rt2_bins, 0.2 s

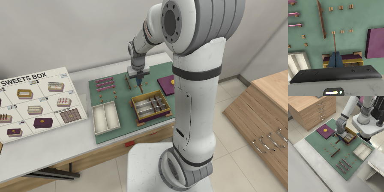R 488 161 117, 1 1 -100, 30 -95 0, 1. Camera -3 148 651, 59 -2 -80, -3 -100 0

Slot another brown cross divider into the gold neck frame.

0 90 113 129 128 128 128 255
